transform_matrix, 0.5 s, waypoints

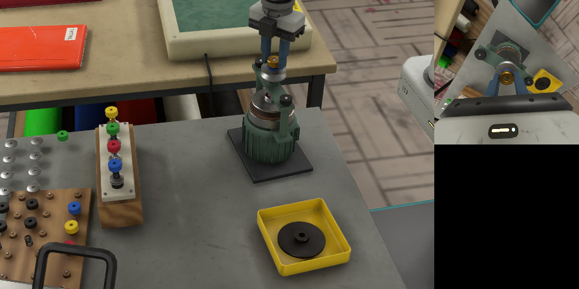R 551 35 263, 0 0 -100, -67 75 0, 31. Base. Camera 920 1184 1020, -16 -75 -64, -98 21 0
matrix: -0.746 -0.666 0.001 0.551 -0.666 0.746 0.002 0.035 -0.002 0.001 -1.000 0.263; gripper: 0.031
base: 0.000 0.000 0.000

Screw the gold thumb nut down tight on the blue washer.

matrix: -0.752 -0.659 0.001 0.551 -0.659 0.752 0.002 0.035 -0.002 0.001 -1.000 0.265; gripper: 0.044
